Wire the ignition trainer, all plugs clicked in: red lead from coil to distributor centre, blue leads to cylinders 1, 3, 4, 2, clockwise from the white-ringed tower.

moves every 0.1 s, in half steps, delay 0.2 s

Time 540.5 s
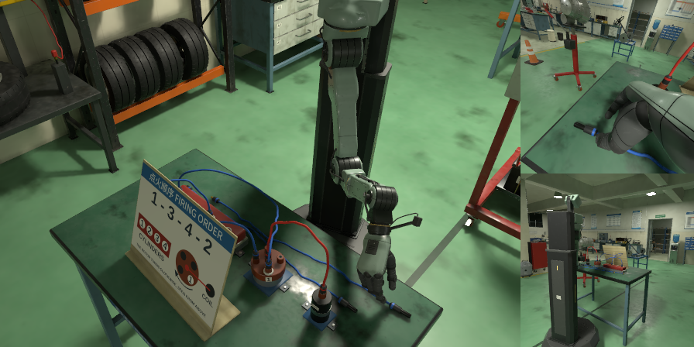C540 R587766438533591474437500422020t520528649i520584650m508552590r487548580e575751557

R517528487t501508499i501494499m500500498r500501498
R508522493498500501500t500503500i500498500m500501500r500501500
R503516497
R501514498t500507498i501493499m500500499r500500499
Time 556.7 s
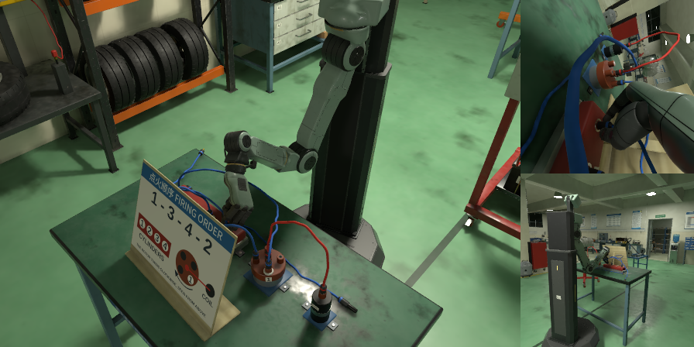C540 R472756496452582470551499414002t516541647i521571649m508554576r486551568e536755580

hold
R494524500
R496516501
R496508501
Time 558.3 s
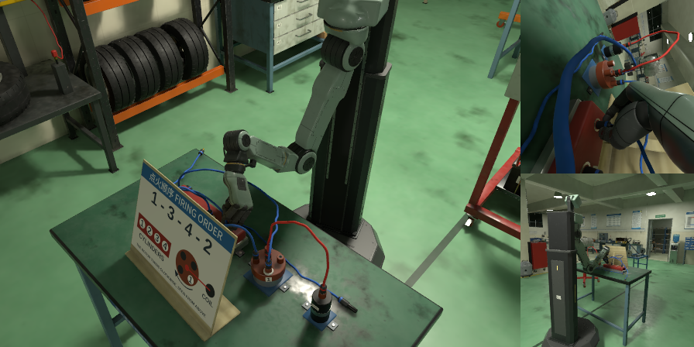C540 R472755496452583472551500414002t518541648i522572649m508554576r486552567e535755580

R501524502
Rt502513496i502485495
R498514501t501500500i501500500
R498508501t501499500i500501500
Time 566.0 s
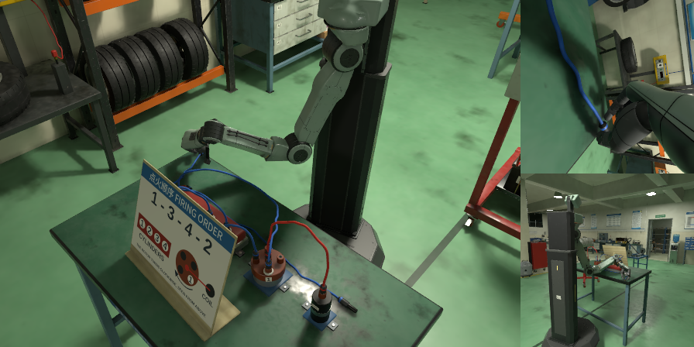C540 R436775616518582554405500532013t519534649i520579650m508552589r486549580e533757598

Rt500505500i501493500
Rt500504500i501493500
Rt500505500i501492500
R502504499t500502500i501493499
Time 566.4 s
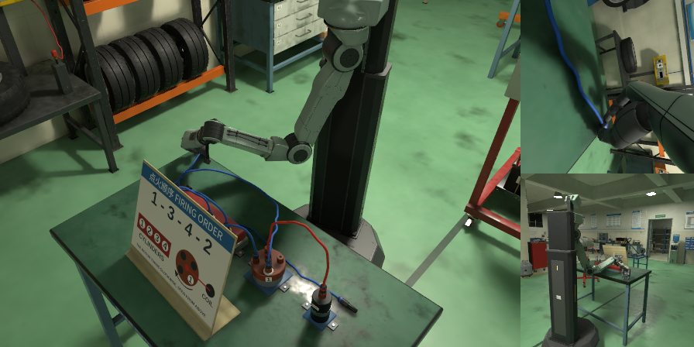C540 R436774616518582554405499532004t519540649i521575651m508552589r486549580e533757598

Rt501510497i502486496m500500499r500500498
Rt502521492i504475490m500500496r500500496
Rt504530487i506468485
Ri506469486m500500496r500500496
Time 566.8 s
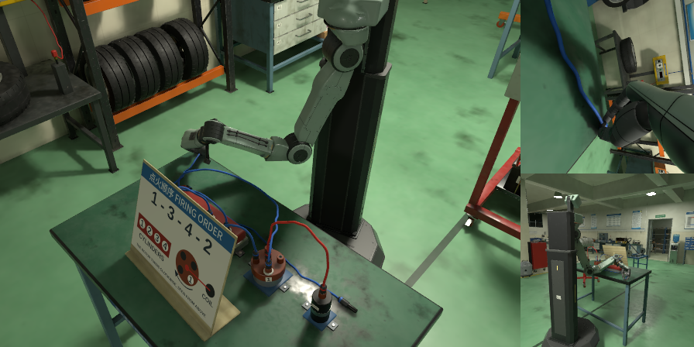C540 R436774616518582554405499532001t519542649i521572651m508552588r486549578e533757597

Rt504530488i506469486m500500496r500500497
Rm500500496r500500497
Rm500500496r500501497
hold
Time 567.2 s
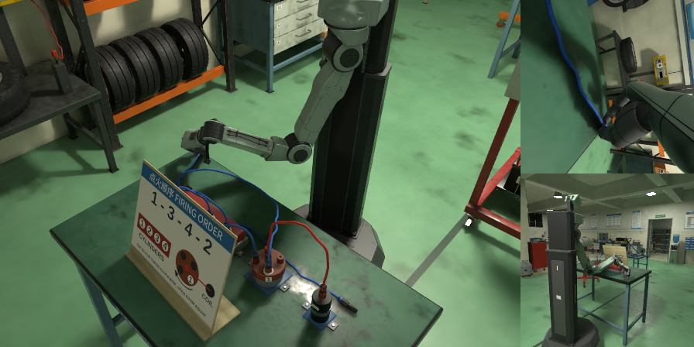C540 R436774616518582554405499532001t519542648i521572651m508553583r487549574e533757597

Rm500500496r500501497
hold
Rm500500497r500501497
R502500499m500501498
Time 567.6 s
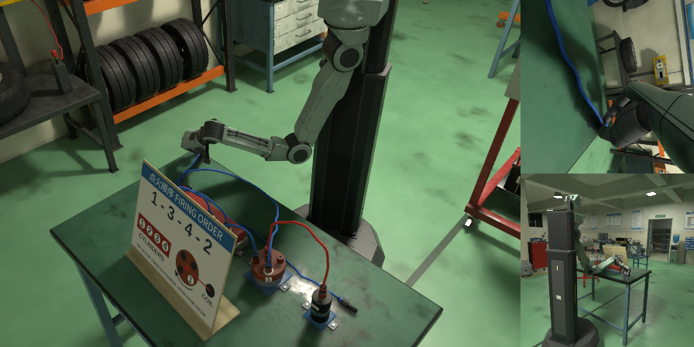C540 R436774616518582554405499532001t519542648i521572651m508553578r486550570e533757597

R501476498498500499500
R498446492495498497500t504527489i505472488m500501499r500501499
R494422479489494499500t503523492i504476491m500501499
R490416467485488500500t502516495i502482494m500500498r500501499
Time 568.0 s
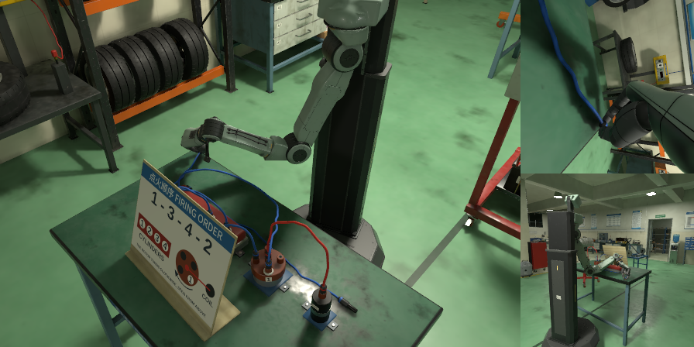C540 R436769615518583553405501531001t519542648i522572651m508554576r486551568e531756597

R489424464481480500500t503517495m500500499
R490436466479474498500t504520493i504478492
R493448471477472499500t504523492i504475491
R494454473477470501500t504526490i505473489m500500501
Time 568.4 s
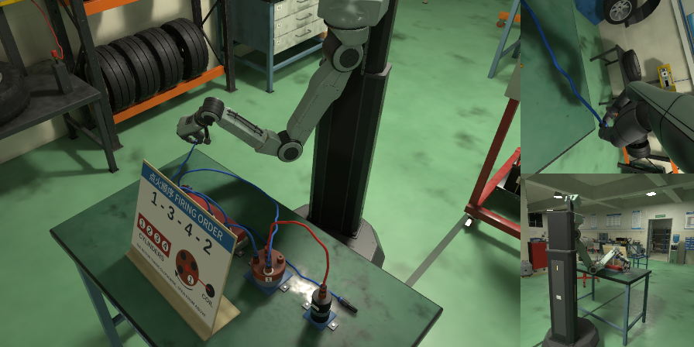C540 R434753607511589543401504517002t519542649i521572651m508554575r486552567e522753596

R492458475478470503500t504529488i505470487
R493462477478472503500t505530488i505469486
R493462477478472505500i500468485
R495464476479470506500t508529488
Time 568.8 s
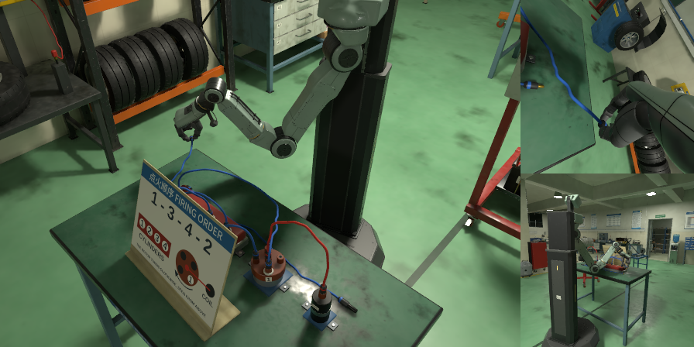C540 R432743601502595530400504493000t517543648i525571651m508554576r486552567e517750599

R496466474478470509500i506469486
R496464474478472509500
R495462470477472507500
R493460464475472506500
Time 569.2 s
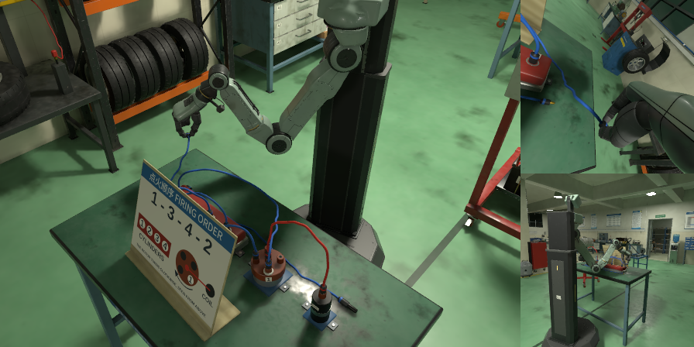C540 R430735595491599514404495471001t519542648i521571651m508554576r486552567e514748603

R492456459473474502500
R492450448471476501500
R492446433471482501500
R493442423474488497500
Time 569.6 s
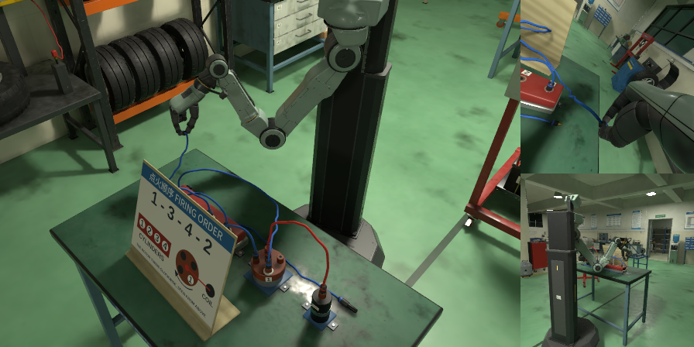C540 R429725584487599493412486454001t519542648i521571651m508554576r486552567e508744606

R497444413478492496500
R500448410483496499500t506527489i505472488
R504454409487500500500t506528489i505471488
R509460405489500499500t506526490i505474489
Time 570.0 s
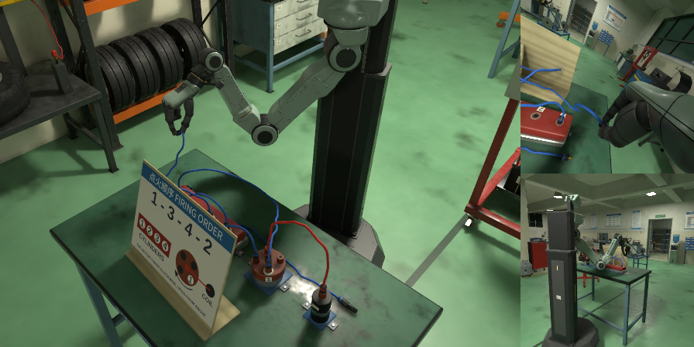C540 R428713565490597477415480451001t520542648i521571651m508554576r486552567e501738601

R515466404491500499500t505529488i505471487
R523474405491500499500t504530488i502469486
R532482405490498495500t506530488i499469485
R540490406489496491500i502469486
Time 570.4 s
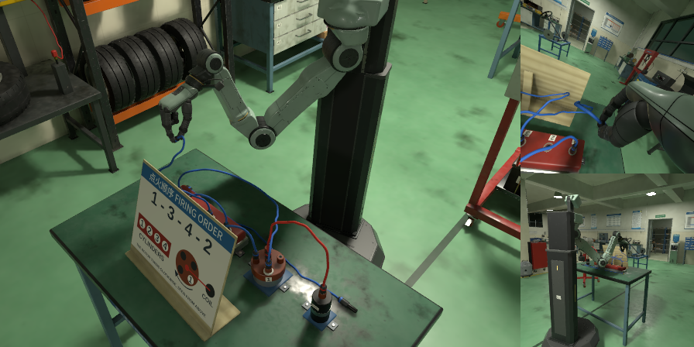C540 R432705544491595470415478453001t519542648i525571651m508554576r486552567e499735589

R547500413483494484500i505470487
R550508418480494481500
R553516427474494483500
R555522435466492485500
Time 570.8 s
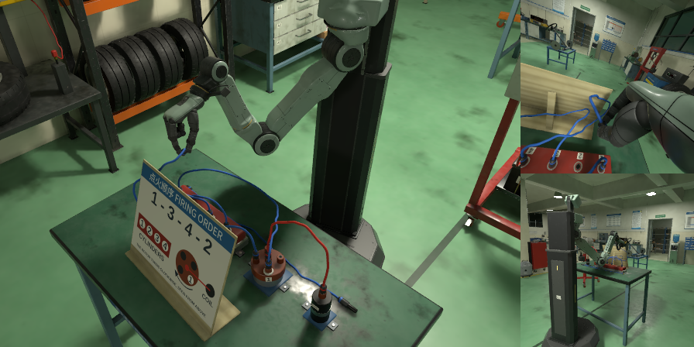C540 R442705523503592460414482452002t523542649i522571651m508554576r486552567e502735580

R558526443463492488500
R557528447464494490500
R559534446464494490500
R562538443465494490500t501531487
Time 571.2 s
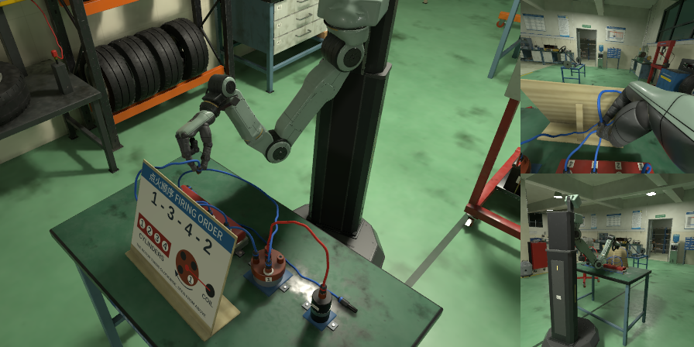C540 R455710509514578439415478453002t524542649i522571651m508554576r486552567e515745582

R568542442468494491500
R570544443473494494500
R573550444481494491500
R572552449492494488500
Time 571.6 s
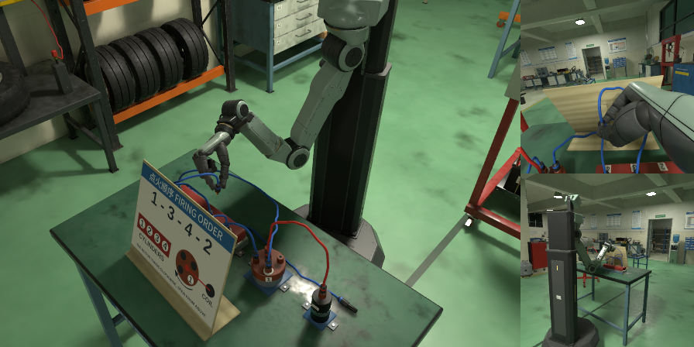C540 R471718496522561424415473455002t523542649i522571651m508554576r486552567e534756586

R571558453500492481500
R569560458507492475500
R564560462511494474500
R558556464513496475500
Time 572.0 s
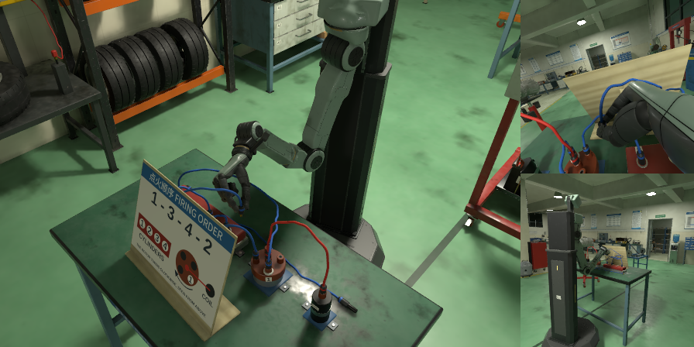C540 R487730485534556424415485450002t523542649i522571651m508554576r486552567e545760587

R549550468513498481500
R542544473510500486500
R534536475507500489500
R525530478506500494500t500528489i505472488
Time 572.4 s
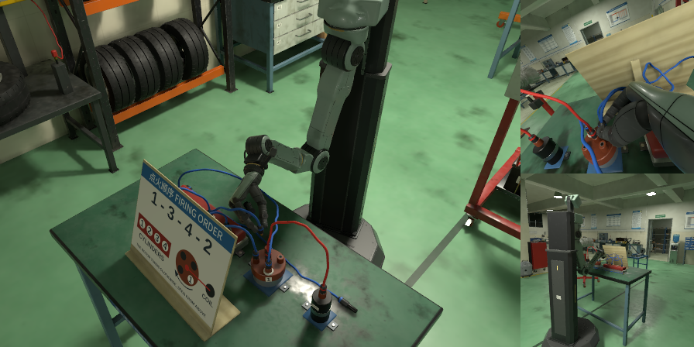C540 R499742478543557430414502449002t523542649i522571651m508554576r486552567e549760586

R511518488t499526490i504474489
R503504497t498519493i503481493m500500499
R500500500500500500500t499515496i503484495
hold
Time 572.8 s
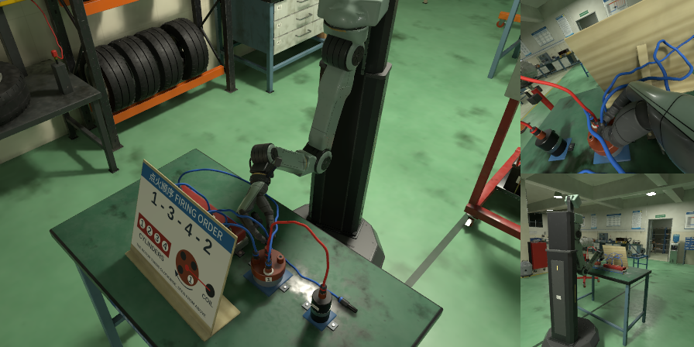C540 R502746475545557432414506449002t521542649i521571651m508554576r486552567e551761586

hold
R500498500
hold
hold
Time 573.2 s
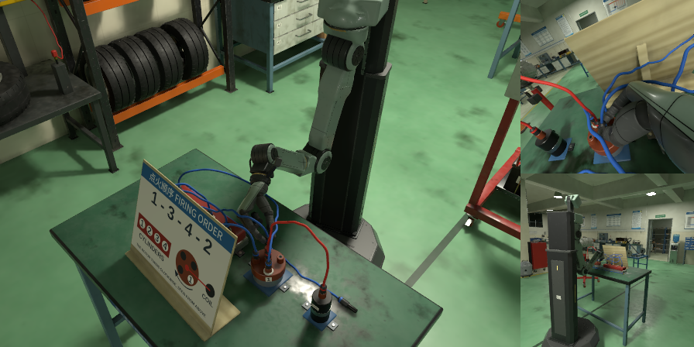C540 R502746475545557431414506449002t521541649i522572651m508554575r486552567e551761586

hold
hold
hold
hold
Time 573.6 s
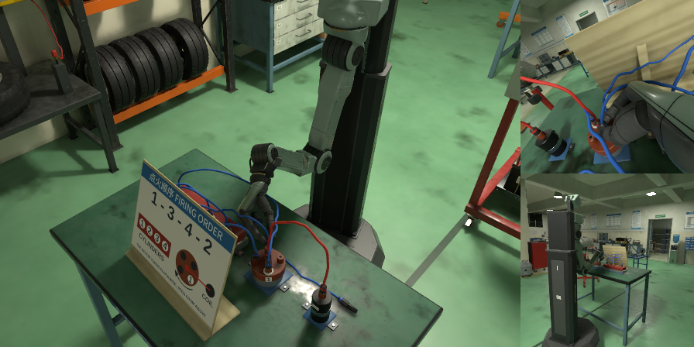C540 R502746475545557431414506449002t521541649i522572651m508554575r486552567e550761586

hold
hold
hold
hold
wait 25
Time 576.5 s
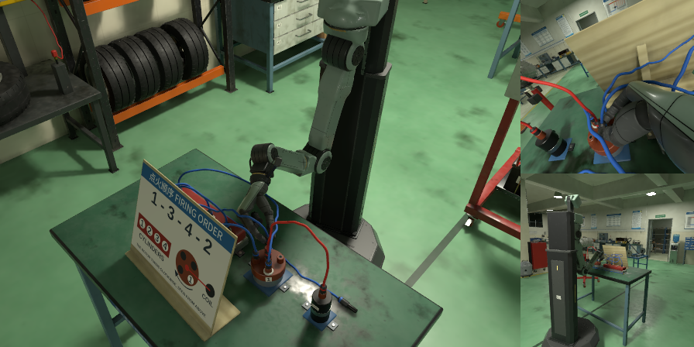C540 R502746475545557431414506449002t520541649i522572651m508554575r486552567e550761586

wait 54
R500502500501500504500
R500504500502500512500
R502506501503500516500
R502508501
R500508500501500504500
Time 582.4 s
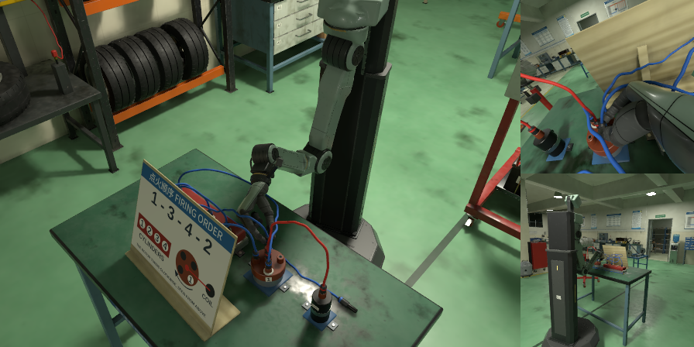C540 R502747475542560432414502449002t520541649i522572651m508554575r486552567e552761587

R500508500
R500508500
R500506500
R502508499t501517495i503481494m500500501
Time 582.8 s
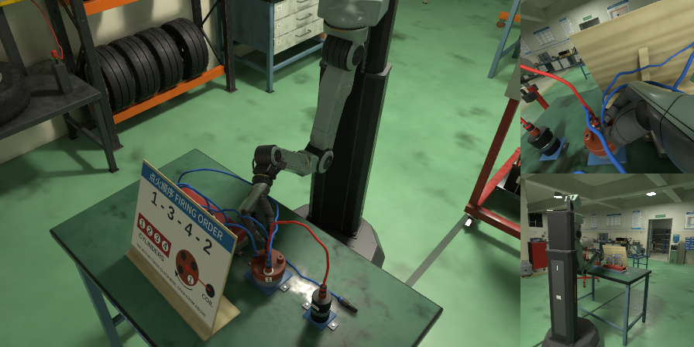C540 R502748475540562432414500449002t520541649i522572651m508554575r486552567e552761587

R502510499t501516495i503482494
R502512499t501519494i503479493
R500514500t501522492i503476491
R501514498t502525490i504473489
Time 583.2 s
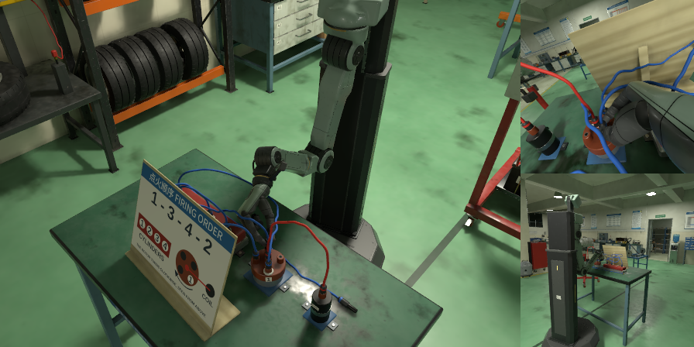C540 R502749475540562432414499449002t521542649i523572651m508554576r486552567e553761588

Rt502528489i504470488
Rt501530488i499468486
Rt503531487i493469485
Ri500467484
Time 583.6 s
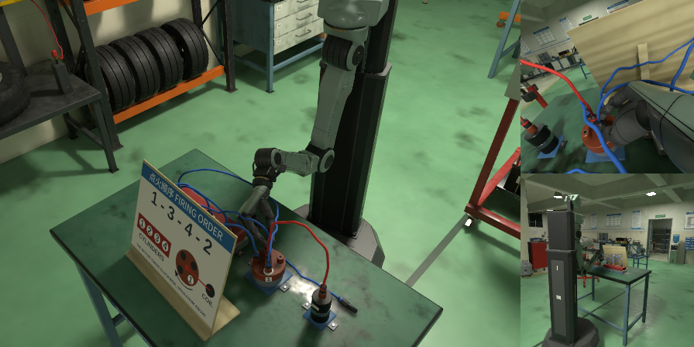C540 R502751476540562432414499449000t519543648i530570652m508554576r486552567e553761588

hold
hold
R500506500
R500502500t507531488
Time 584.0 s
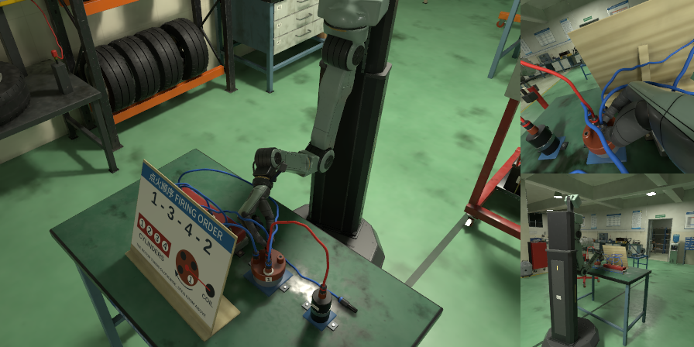C540 R502750475540561432414499449000t516543648i524570651m508554576r486552567e553761588

R500500500t506522492i502475490m500499503r500499503
Rt504506498i499492496m500498508r500497507
Rt504494500i498505499m500500509r500499509
R501502502t504493500i498507499m500500507r500497508
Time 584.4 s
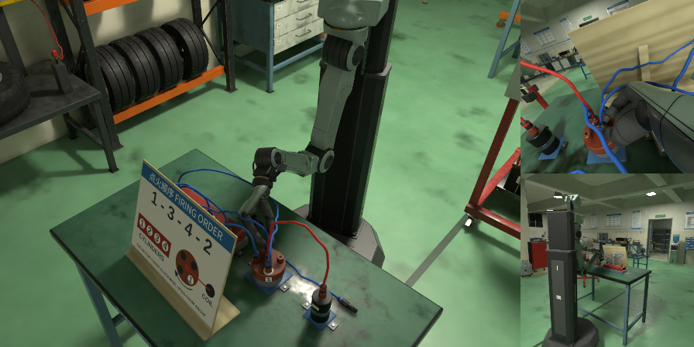C540 R502750475540562432414499449001t516542648i523571651m508553578r486551569e553761588

Rt504493500m500501504r500499506
Rt501496500i498504499m500500503
Rt500499500i499501500
R499498498502500499500m500500502
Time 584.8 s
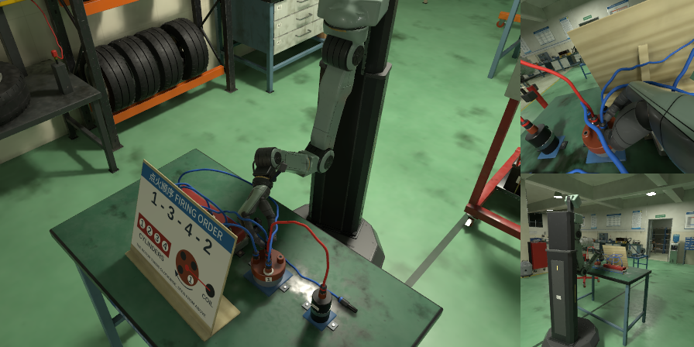C540 R502750475540562432414499449011t520535648i521577650m508553587r487548579e553761588

R501496496512500507500m500499502
R502496493523500514500t500501500i500499500
R504494493528500517500
R503494491528500517500i500499500
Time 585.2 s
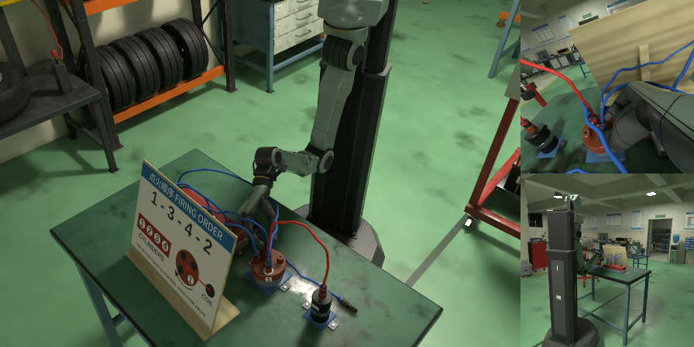C540 R502750475537568436414500449011t520535648i520578650m508553589r486548580e551760585

R503494491530500516500i500499500
R503494491530500516500
R503496491530500516500i500499500
R503496491531500518500
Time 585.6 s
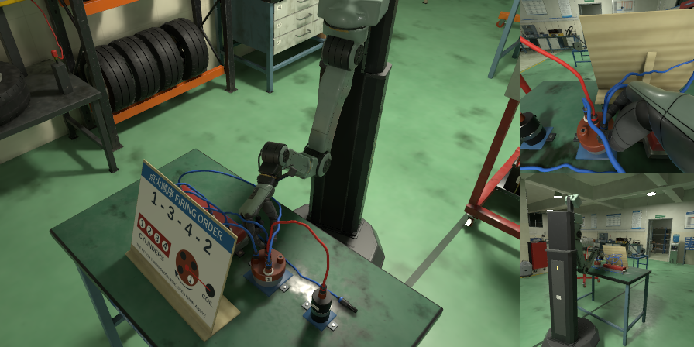C540 R503749474528584453414500449010t520535648i521577650m508552590r486548580e548757574

R504496493531498518500
R504496493530498516500t500501500i500498500
R504496493528500517500
R504498493528500517500t500506499i501493499m500500498r500500499
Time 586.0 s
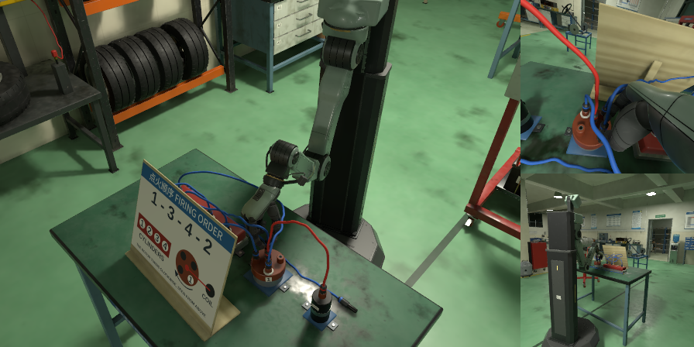C540 R503749473516595473414500449010t520535648i521576650m508552590r486548580e547753564

R505500494517500509500t500502500i500499500m499500500r500500501
Rt500503499i501496499m500500499r500500499
R500500500t501505499i501495499m500500496r500500496
Rt501507498i501492498r500500496
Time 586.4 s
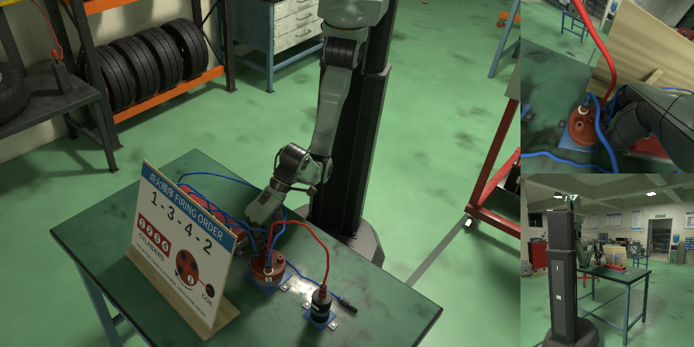C540 R503749473508599487414500450006t519538648i521573650m508552589r486548580e548750558

Rt501516496i502484495m500500496r500500496
Rt503526491i505475490m500500496r500500497
Rt503528489i505473488m500500496r500500497
Rt503528489i503472487m500500496r500501497
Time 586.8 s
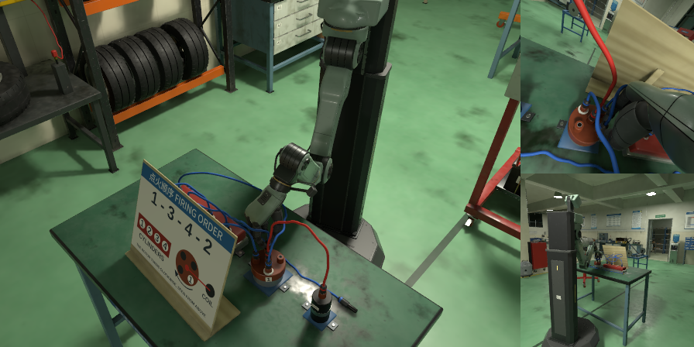C540 R503749473508599487414500450003t519539648i522571650m508552584r486549575e548750558

R501502498m500500496r500501497
R500506500t505525491i502475489r500501497
R499510502t505521493i502479492m500500497r500501497
R498516501t506524492i503476490m500501497
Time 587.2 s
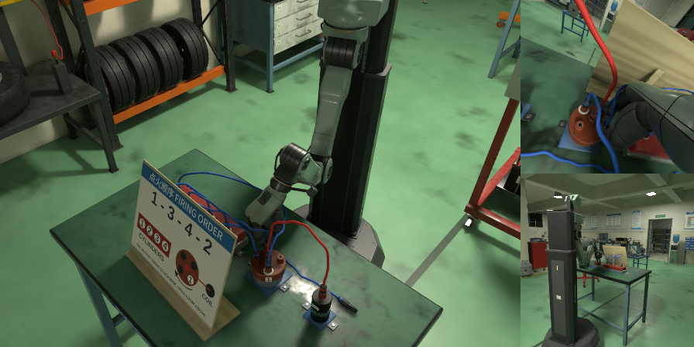C540 R503749472508599487414500450002t516540648i523570650m508553579r486549571e548750558

R500522500t506527490i503473488r500501498
R500526500t505529489i503472487m500501499r500502499
R499532498
R499532498
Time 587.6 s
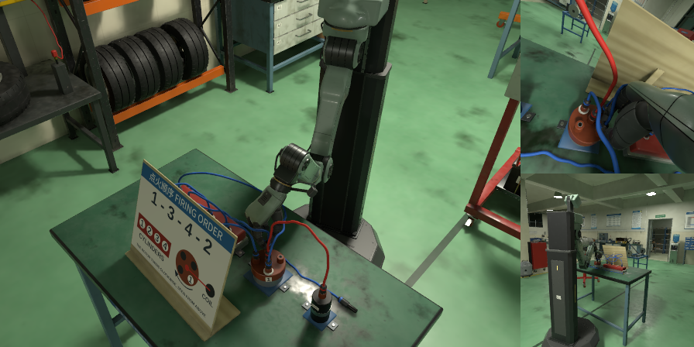C540 R503750473508599486414500450002t517541648i524570650m508554576r486551568e548750559

R499532498
R499534498
R501536498
R501538498
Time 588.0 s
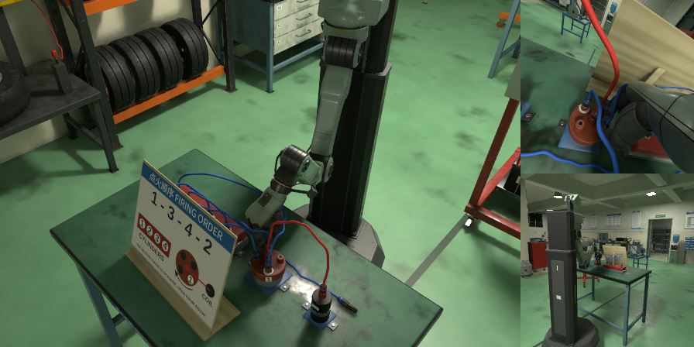C540 R503751473507599486414499450002t517541648i524570650m508554576r486552568e549751560

hold
hold
hold
R501528498
R499518498
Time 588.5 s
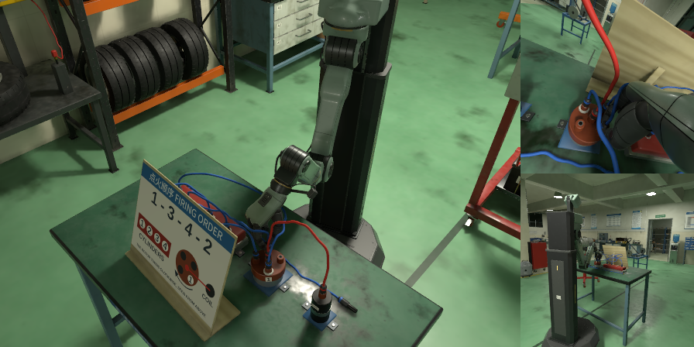C540 R503751473507599485414499450002t517540648i524569649m508554576r486552568e549751560

R499506498
R499498498
R502492499
R502486499
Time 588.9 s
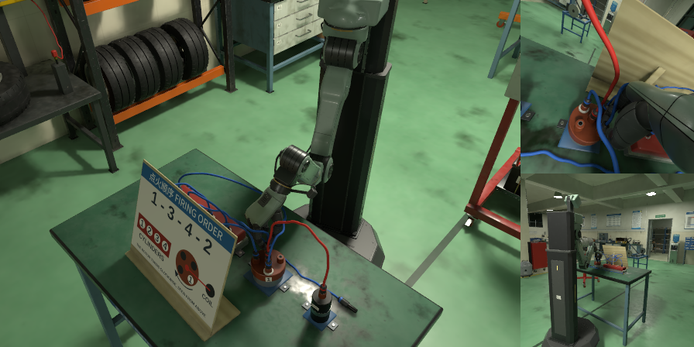C540 R503751473508599487414500450002t516540648i524569649m508554576r486552568e548751559

hold
R500488500
hold
hold
